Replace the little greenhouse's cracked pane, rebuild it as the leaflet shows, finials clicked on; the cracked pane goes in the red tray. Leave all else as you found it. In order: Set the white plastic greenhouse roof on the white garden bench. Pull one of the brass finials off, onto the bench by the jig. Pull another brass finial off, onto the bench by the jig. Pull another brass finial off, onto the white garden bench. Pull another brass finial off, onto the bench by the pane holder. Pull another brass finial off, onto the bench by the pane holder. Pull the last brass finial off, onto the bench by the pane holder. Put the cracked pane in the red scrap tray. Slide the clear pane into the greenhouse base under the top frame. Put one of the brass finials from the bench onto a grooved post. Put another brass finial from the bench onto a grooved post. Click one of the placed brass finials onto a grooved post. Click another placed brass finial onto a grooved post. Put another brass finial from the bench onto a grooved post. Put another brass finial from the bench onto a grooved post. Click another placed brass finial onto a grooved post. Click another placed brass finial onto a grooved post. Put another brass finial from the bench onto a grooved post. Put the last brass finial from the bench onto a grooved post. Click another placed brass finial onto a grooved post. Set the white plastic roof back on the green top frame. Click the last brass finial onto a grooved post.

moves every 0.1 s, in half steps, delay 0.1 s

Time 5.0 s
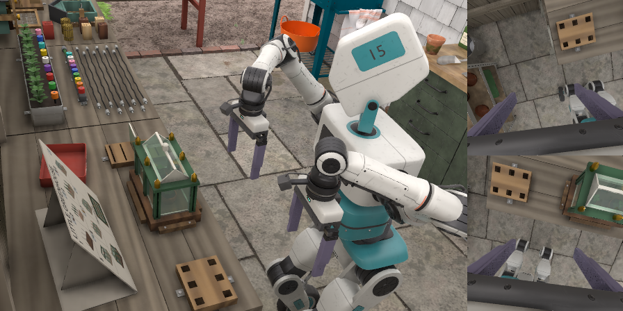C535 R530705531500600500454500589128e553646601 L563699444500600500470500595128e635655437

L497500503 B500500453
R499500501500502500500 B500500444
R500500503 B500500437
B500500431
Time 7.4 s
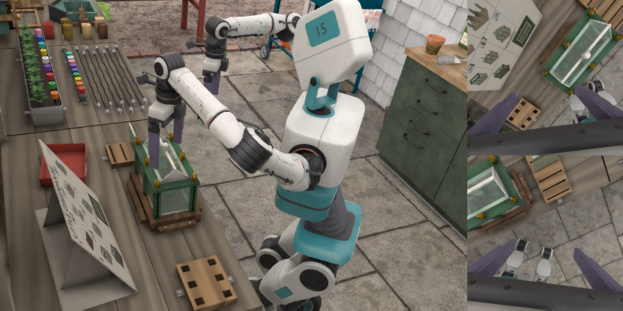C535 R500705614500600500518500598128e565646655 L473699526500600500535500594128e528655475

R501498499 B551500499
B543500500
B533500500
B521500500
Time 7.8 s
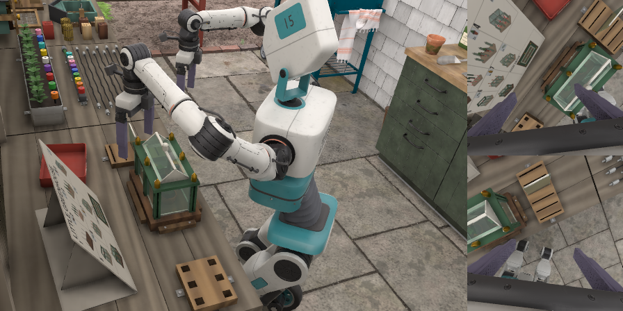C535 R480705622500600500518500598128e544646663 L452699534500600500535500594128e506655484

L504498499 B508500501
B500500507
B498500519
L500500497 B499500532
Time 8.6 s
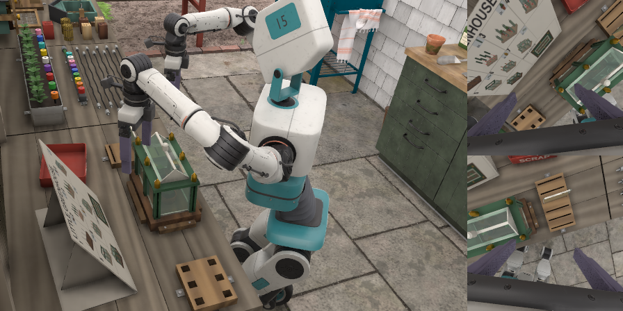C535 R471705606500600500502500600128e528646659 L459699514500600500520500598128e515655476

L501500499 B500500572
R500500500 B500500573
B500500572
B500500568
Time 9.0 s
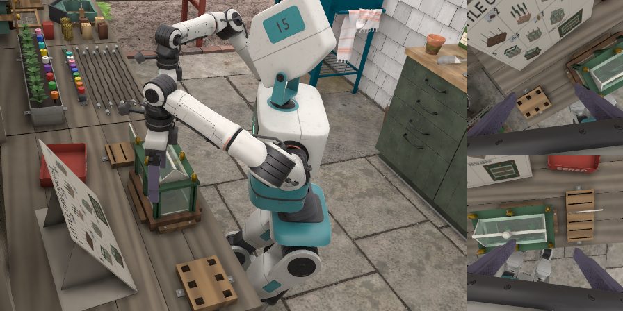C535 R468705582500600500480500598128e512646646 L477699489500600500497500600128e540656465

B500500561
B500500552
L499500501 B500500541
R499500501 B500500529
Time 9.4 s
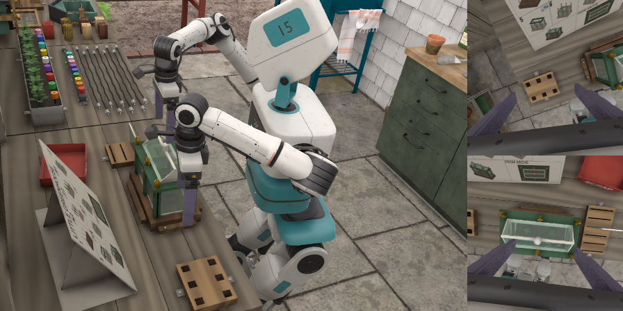C535 R470705562500600500462500593128e501646632 L495699473500600500479500598128e563656460

L497500503 B500500516
R499500504
hold
hold
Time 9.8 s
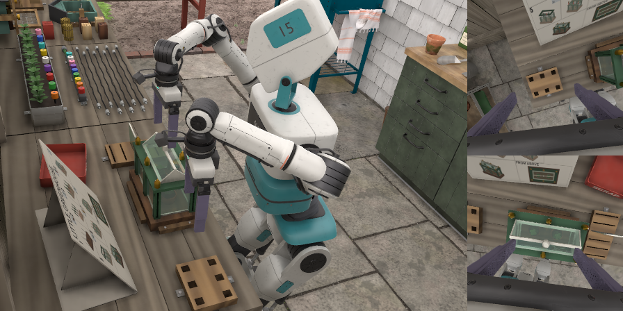C535 R471705558500600500459500591128e498646628 L499699470500600500475500597128e570655459

L500500500
hold
hold
R503516503500500500460
R507534504500502500460
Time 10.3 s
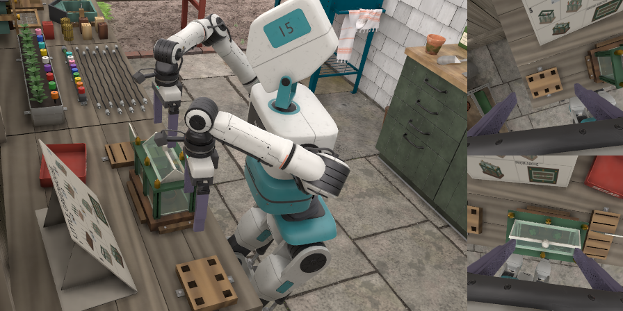C535 R471705558500600500459500591128e498646628 L499699470500600500475500597128e570655459

R504548504500502500460
R503552503500502500460
R501544501500500500460
R500530500500500500460
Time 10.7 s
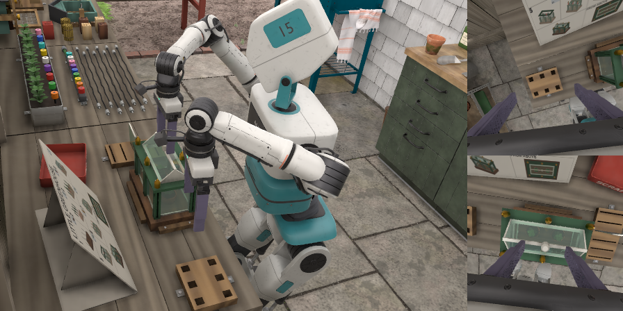C535 R472716559500600500460500592088e496648631 L499699470500600500475500597128e570655459

R500516500500500500460
R500508500500500500460e503496497
R500502500500500500460
R501500499500500500473
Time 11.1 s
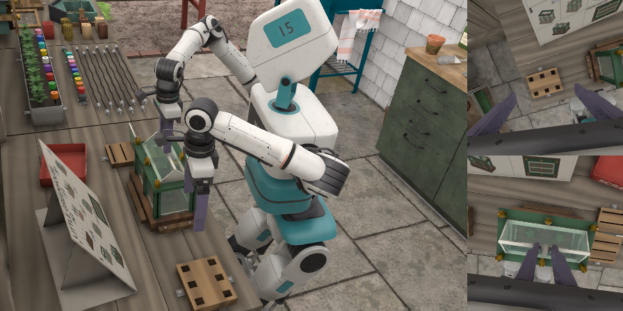C535 R472719559500600500460500592019e495648631 L499699470500600500476500597128e570655459

hold
hold
R500474500
R500450503
R495436511500502500500
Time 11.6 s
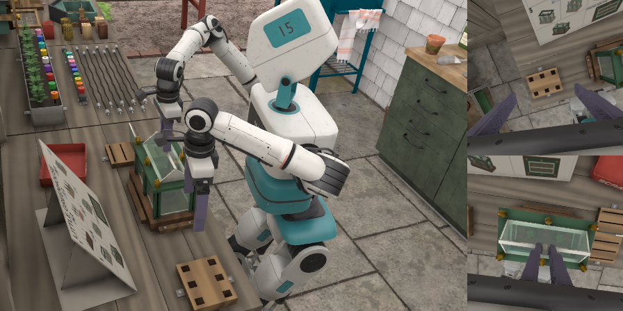C535 R472717559500600500460500592018e496648631 L499699470500600500475500597128e570655459

R488436524500508500500
R482454536500516500500e513486518
R479478544500526500500e512490525
R471494556500532500500e505496538
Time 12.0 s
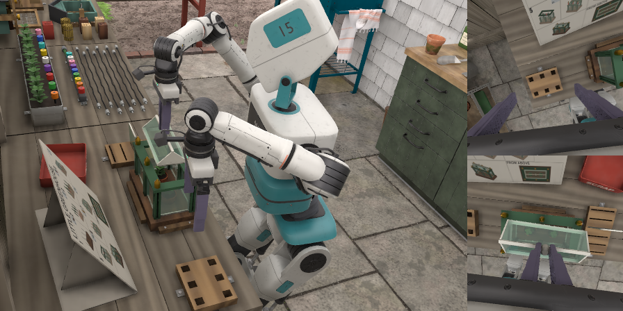C535 R470704564500600500466500594018e498645633 L499699470500600500475500597128e570655459

R466504567500534500500e502498547
R464508571500536500500
R464506571501536501500
R464506571503534500500
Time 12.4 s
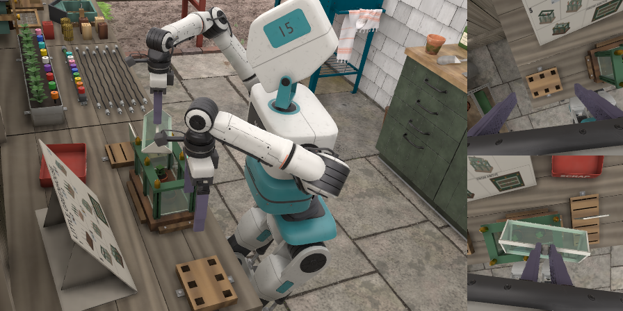C535 R462705578500600499491501600018e499645643 L499699470500600500476500597128e570655459

R464506571501534499500e505504541
R464506571500536500500e506504540
R464506571501536501500e501514542
R464506571501536501500e492522543
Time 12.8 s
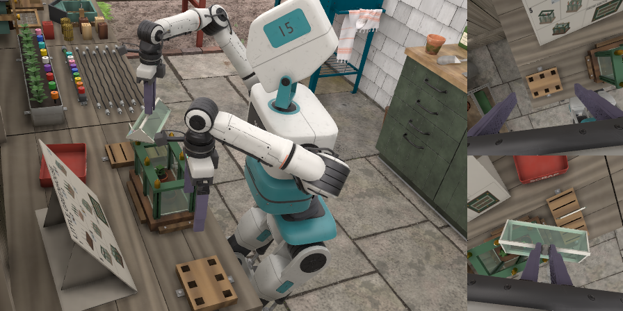C535 R454706593500600500519500598018e499646653 L499699470500600500475500597128e570655459

R464506571500536500500e495520540
R463506570500534500500e498518534
R464506571500534500500e495524534
R464506571501534501500e495522531
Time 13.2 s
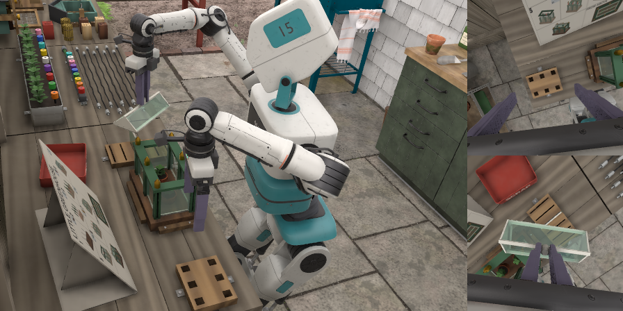C535 R446708609500600500545500589018e498650662 L499699470500600500475500597128e570655459

R464506571501536501500e498516525
R466506570500536500500e500512520
R464508568500534500500e495518520
R466510567501534501500e490526521
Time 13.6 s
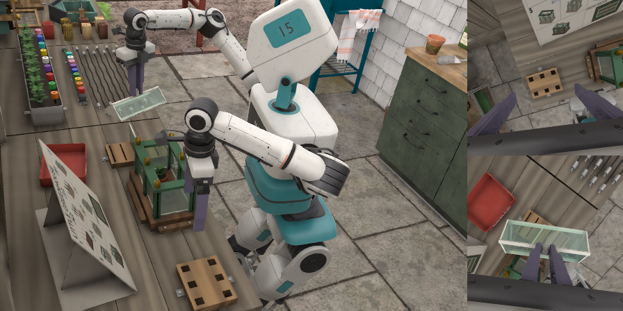C535 R437709625500600500568500574018e498655668 L499699470500600500476500597128e570655459

R468514564501536501500e492522517
R471520556500536500500e492520514
R474528550500534500500e489526517
R477542544501526501500e492530520
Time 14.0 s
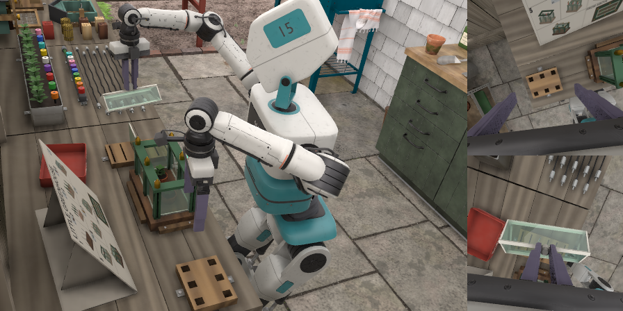C535 R430713639500600500585500553018e496660672 L499699470500600500476500597128e570655459

R479556538501516501500e495528520
R485576530500508500500e492540526
R490594521e492550531
R495604511e493556530
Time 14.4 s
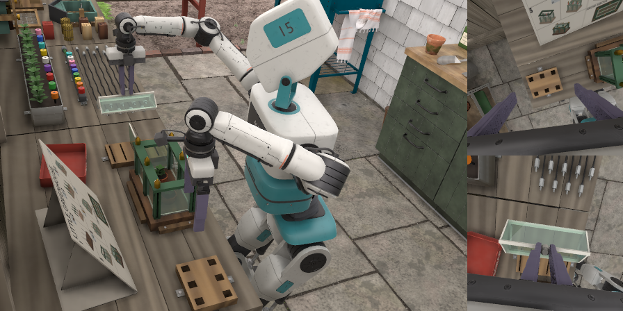C535 R425725647500600500592500540018e494668677 L499699470500600500475500597128e570655459

R499602504e493552524
R500588500
R500568500
R500546500
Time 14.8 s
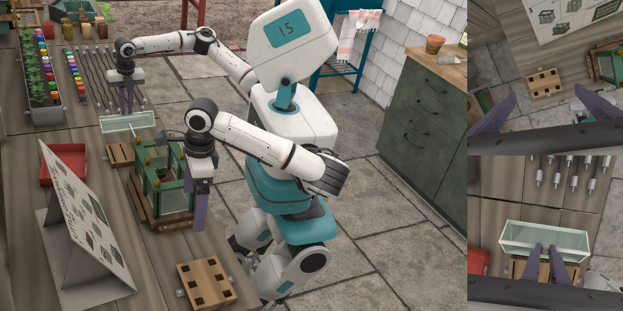C535 R425747649500600500592500540018e492678682 L499699470500600500475500597128e570655459

R501530499500500500527
R501516499
R500506500
R500502500
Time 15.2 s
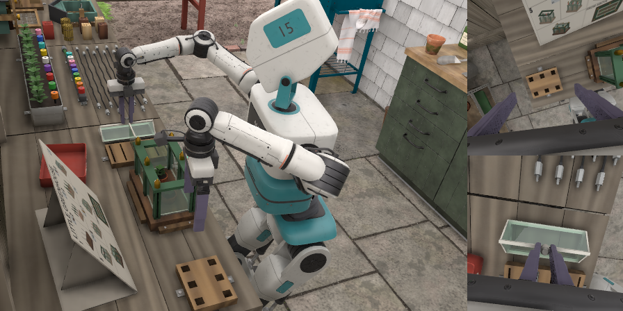C535 R425755649500600500592500540031e491681683 L499699470500600500475500597128e570655459

hold
hold
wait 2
R500478500 L500500500500500500460
R500450500 L500500500500500500460
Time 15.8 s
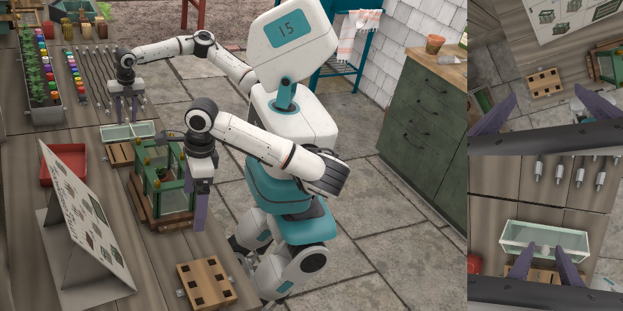C535 R425756649500600500592500540045e491681683 L499699470500600500475500597128e570655459

R500424497496500499500 L500500500500500500460
R503410494491500497500
R508402486489500495500 L500500500500500500460
R515404473486500492540 L500500500500500500460
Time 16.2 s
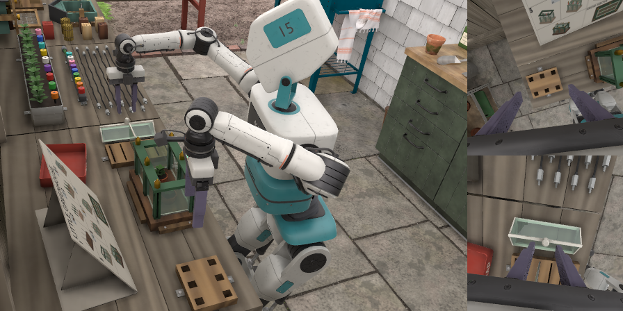C535 R425740648501600497592500540045e492677682 L499699470500600500475500597092e570655459

R523416450483500492540e501470482 L500500500500500500461
R533434429482500493540e503472486 L500500500
R543458416483500492540
R548480407484500493529 L500500503
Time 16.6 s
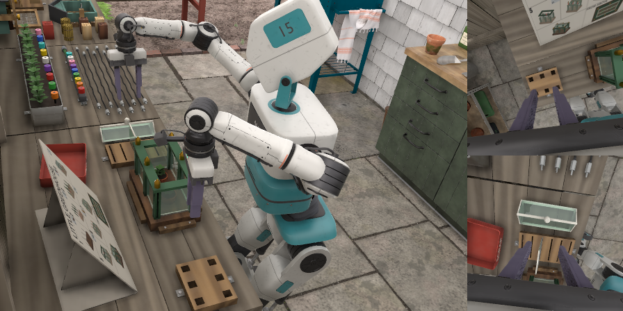C535 R430722638506599485592500540071e493671679 L499699470500600500475500597034e570655459

R548492405484500493500 L499506521500498500500e497504497
R547498403484500493500 L499512544e490510493
R547502403486500495500 L498520568500496500500e482514493
R548502405486500495500 L497524586500494500500
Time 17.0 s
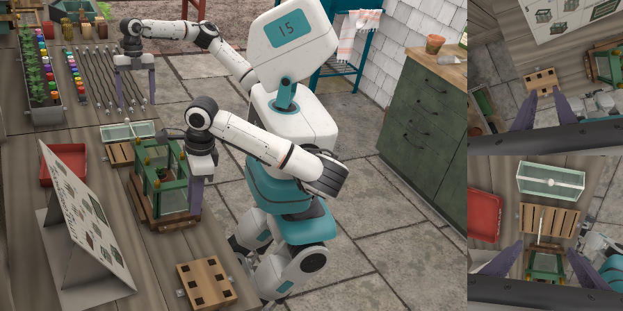C535 R441719617511596474592500540100e493670678 L499700475500600500475500597034e569656459

R550500403484500493500 L499526596500492500500
R547500403484500493500e491494483 L499526599501492501500
R547500403486500495500e491490477 L499528599503494500500
R548498405486500495500e488494478 L497528598503494500500
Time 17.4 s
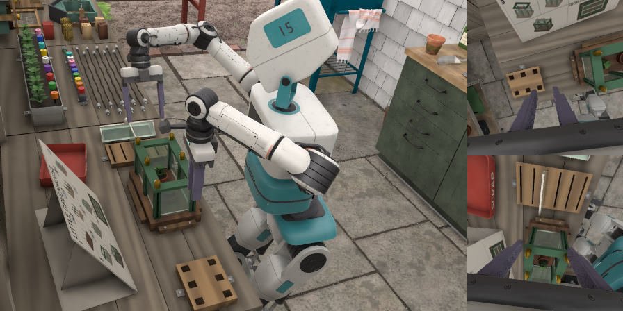C535 R452719596516592464592500540100e491669675 L498706495500600499469501595034e563654461

R548498405484500493500e486498475 L497528598503494500500
R548500405484500493500e484498471 L499526599503494500500
R547500403486500495500e484498468 L499526599500492500500
R545500405486500495500e484498465 L497528598500492500500
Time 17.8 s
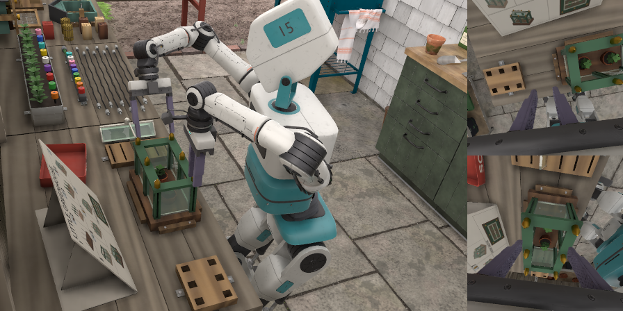C535 R463719575520587455592499540100e488668669 L498712517500600500465500594034e556649470

R545498407486500495500e484500462 L498530588503494500500
R544500412486500495500e485500463 L498534571503496500500
R534512430487500496500 L499546544
R523526453491500497500 L497556520
